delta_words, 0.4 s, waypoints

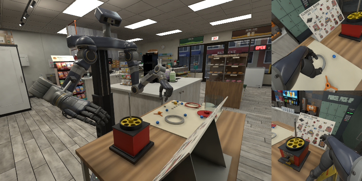R -169 223 467, 46 85 25, 78 -26 -57, 96, tips 15 -33 110, 21 126 110, 4 127 112, -12 127 108, -30 122 87. L 185 260 847, -19 97 -12, -46 2 89, 20, tips 15 -22 124, 15 -72 125, 6 -43 75, -10 -40 66, -22 -39 60. Base. Camera 1314, -1 22 98, 100 4 0

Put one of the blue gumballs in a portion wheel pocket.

Rt499499499i500500500m500500500r500500500l500501500 L right 79 down 26 away 117 tipaway 2 tipright 2 open 1t500501500i500499500m500500500r500500501l500499500 B500500500
